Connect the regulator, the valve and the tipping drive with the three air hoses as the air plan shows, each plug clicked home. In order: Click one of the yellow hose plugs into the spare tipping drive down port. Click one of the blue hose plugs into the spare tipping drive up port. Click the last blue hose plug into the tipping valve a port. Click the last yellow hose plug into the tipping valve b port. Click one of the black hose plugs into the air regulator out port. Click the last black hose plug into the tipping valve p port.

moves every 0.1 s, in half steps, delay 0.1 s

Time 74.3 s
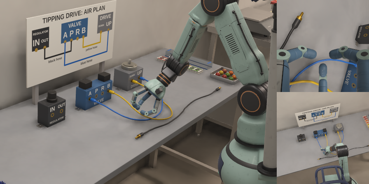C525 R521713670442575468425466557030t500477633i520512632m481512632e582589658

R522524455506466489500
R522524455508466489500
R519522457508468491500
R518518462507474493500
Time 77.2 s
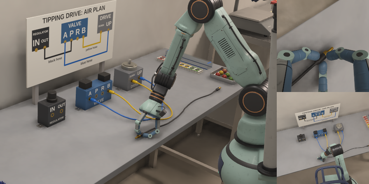C525 R524729649467584457406473519015t500485633i514508632m487508633e570596655

Rt500502498i494497497m503498497
Ri495497497
Ri496498498
Ri498499500
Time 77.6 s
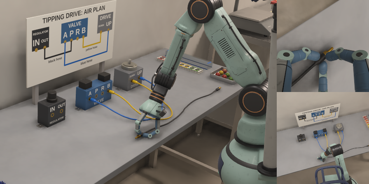C525 R524729649467584457406473519014t500485632i513507631m487508632e570596655

Ri498499500m504497498
Rt500503498m504497497
hold
hold
R500500500497500503500t500505497i495497498m506495495
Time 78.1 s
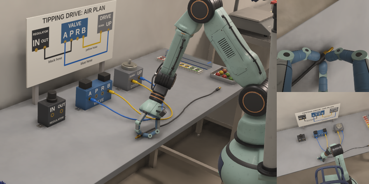C525 R524729649467584457406473520013t500485632i512507631m488508632e570596656

R501498501492500506500m507494495
R503496503483500511500t500506497i493496497m508494494
R501492504478500517500t500507496i493496496m509493493
R501478504478500517500i493496496
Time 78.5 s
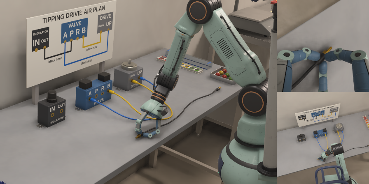C525 R525728649462577450408469522011t500485632i510505630m488508632e570598659

R500464503479500516500t500507495i496498498m509492492
R500448500485500513500i498499500
R496436501490504507500t500509494i497499499m511491490
R477438503493514504500t500508495i498500501m509491492
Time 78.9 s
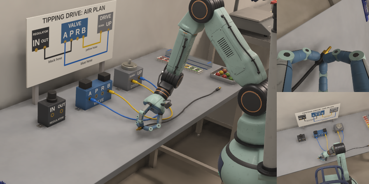C525 R524719650454566440412462527010t500485632i508505629m488508632e573598663

R459448505494524506500
R445466505496532504500i499500501
R439480505497536503500m509490491
R435490506499538501500t500508494i498499500m510489490
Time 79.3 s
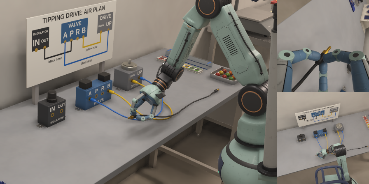C525 R514709651441562449420461545009t500486632i508505629m488508632e577591657

R438496506500538500500t500509493i497498499m511488488
R436498505501538501500t500510492i496497498m512487487
R436500508501538501500t500511492i495497498m513487486
R435500509500540500500
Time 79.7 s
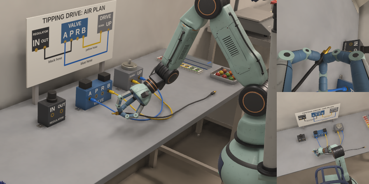C525 R500708653429562467436461566009t500485632i508504629m488508632e575590652

R435500509500540500500
R436502508501538501500t500511491i496498499m513487486
R438502509501538501500
R438500512501540499500
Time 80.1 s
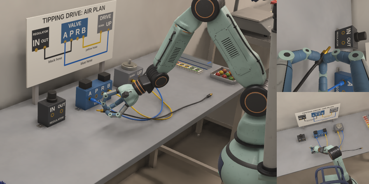C525 R485708655422561489457461581009t500485632i507504629m488507632e571592646

R435500512501540499500t500512491i497499499m513486485
R438502512500538500500
R439502513501538501500i498499500
R441504512503538500500
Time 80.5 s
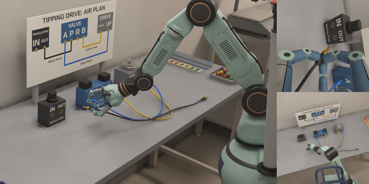C525 R473708658422562508479461590009t500486632i507505629m488507632e566595640

R445510508501538499500
R449518503500536500500i499500501
R456526499500536500500
R463534495501536499500
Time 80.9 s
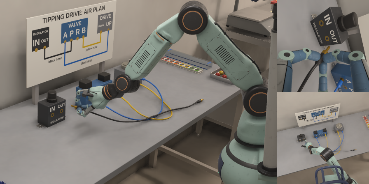C525 R461709661427561530505461592009t500486632i508505630m488507632e558601635

R470540488501532499500
R482534487501524499500
R490522493500514500500i500500502m513485485
R496510499501506501500t499509493i502501502m509489490
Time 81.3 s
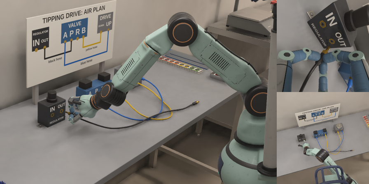C525 R454717660437562547526461588009t500486632i508505630m488508632e549610630

R499504499t499508493
R500502497500500500500t499509493m510488489
hold
R499500501
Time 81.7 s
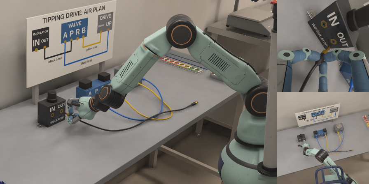C525 R454718659437561548528460588011t500485632i509505631m488508632e548612629

R493500504500504500500
R487500507499506499500
R483500509499504499500
R485500510
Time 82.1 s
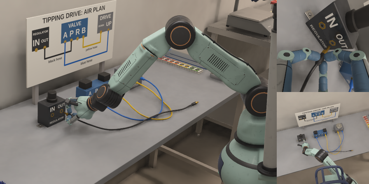C525 R452718661439562549530461587011t500485632i510506632m488508632e547613629

R487500510500502500500
R489498509
R490500507
R490500507
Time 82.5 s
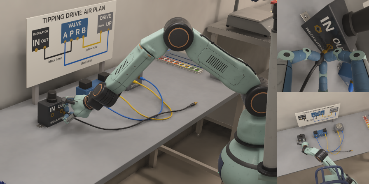C525 R449718663439562550531461587011t500486632i510506632m488508632e546615630

R490498507
R490498507t500508495i496497496m510490491
R490498507t500509494i494496494m511489489
R490498507t499510493i493496493m513488488
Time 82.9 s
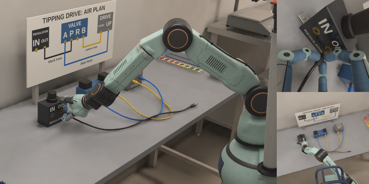C525 R448718664439562550531461587011t500486631i510506632m487507632e545616630

R490498507t499511492i494496495m514488486
Ri496498498m514489487
Rt499511493i498498500
Rt499511493i498499501
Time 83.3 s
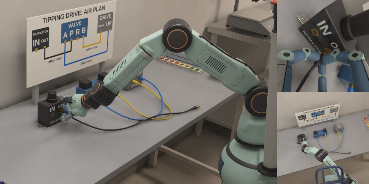C525 R447718664439562550531461587008t500485631i506503627m487506631e545617630

hold
hold
Rt499514490i496498500m518487483
R496500504t499516487i493496497m521486478
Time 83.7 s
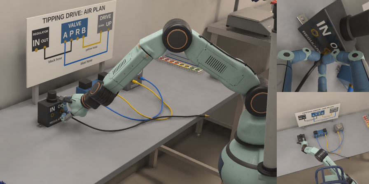C525 R446718664439562550531461587008t500485632i506503627m487506632e545617630

Rt499517486m522485477
R494500506t499517486
Rt499517486m521486478
hold
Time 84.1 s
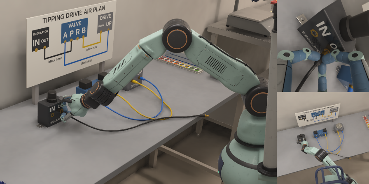C525 R446718664439562550531461587008t500485632i506504627m487506632e545617630

R496500504t499516486i494496498
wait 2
Rt500509494i497498500m512492490
R499502504t500500501i499500500m501500500
Rt500498500i502501500m498501500
R499502501t500496500i504502500m496502500
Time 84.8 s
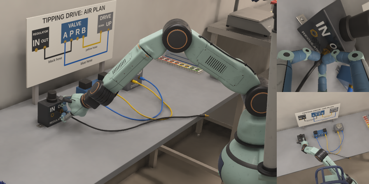C525 R446718665439562550531461587008t500485632i506504627m487506632e545617631

R500502500503500503500
R504502499506500506500t500497500
R508502497509498511500
R508504494514498517500i504503503m501500500
